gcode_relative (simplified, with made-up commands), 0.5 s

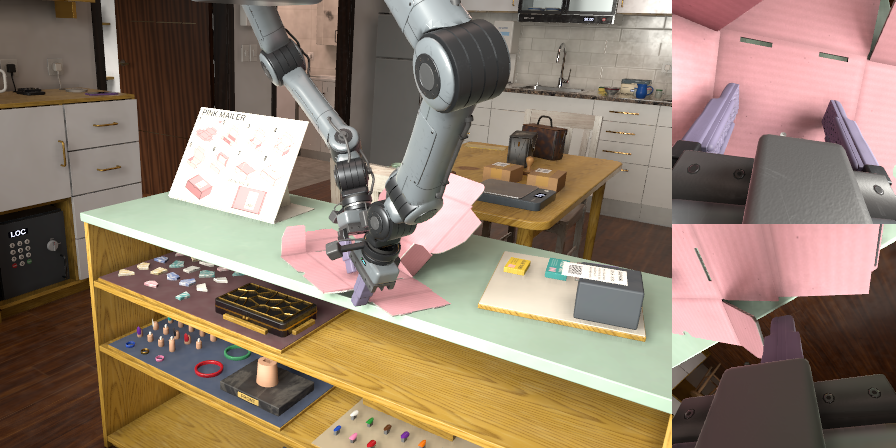R 154 -172 17, 1 43 -90, -2 -90 -43, 0. L 263 -31 20, -1 -50 -87, -100 3 0, 85. Base. Camera -425 -1088 509, 47 83 -30, 88 -48 4

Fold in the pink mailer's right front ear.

T1 G91 G1 X1.1 Y56.9 Z35.6 A0.9 B-0.3 C0.0 S0.0
